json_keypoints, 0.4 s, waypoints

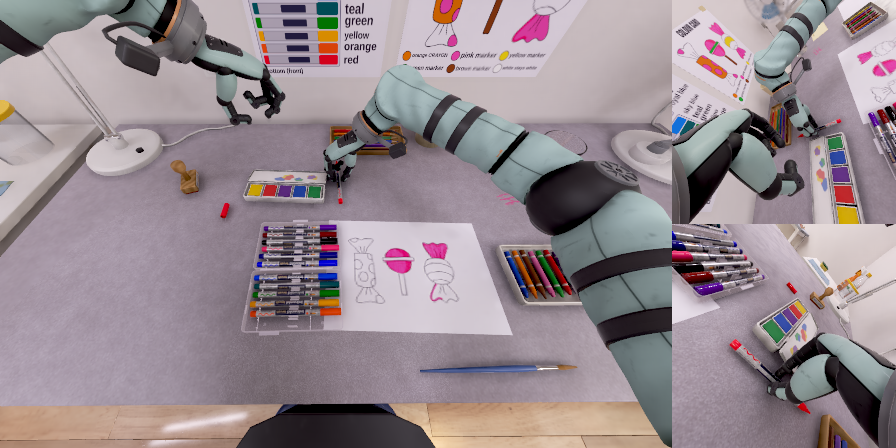R 665 -8 13, 0 0 -100, -4 100 0, 1, tips 13 30 105, 13 52 107, 5 37 62. L 621 122 181, 0 -1 -100, -50 86 0, 11, tips 14 -23 90, 14 -56 92, 6 -37 62. Base. Head 0 33. Camera 288 1 389, 55 0 -83, 0 -100 0
{"right": {"points": [664.2, -7.7, 133.3, 664.9, -18.2, 13.3, 664.2, 3.2, 13.3], "thumb": [12.8, 30.3, 104.9], "index": [12.9, 51.9, 106.5], "middle": [5.3, 36.8, 62.3]}, "left": {"points": [621.1, 122.8, 301.2, 612.8, 135.4, 181.1, 628.3, 108.6, 181.2], "thumb": [14.2, -22.8, 90.4], "index": [14.3, -56.2, 91.7], "middle": [5.7, -36.6, 61.8]}, "base": [0.0, 0.0, 0.000], "head": [-0.001, 0.576]}

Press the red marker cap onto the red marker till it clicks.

{"right": {"points": [664.9, -8.6, 137.1, 665.4, -19.1, 17.1, 664.7, 1.1, 17.0], "thumb": [12.7, 36.5, 103.3], "index": [13.9, 41.6, 104.1], "middle": [5.3, 36.8, 60.3]}, "left": {"points": [621.5, 122.6, 301.1, 613.0, 135.3, 181.0, 628.8, 108.2, 181.1], "thumb": [14.3, -23.0, 90.4], "index": [14.6, -56.5, 91.6], "middle": [5.7, -36.6, 61.9]}, "base": [0.1, 0.1, 0.000]}
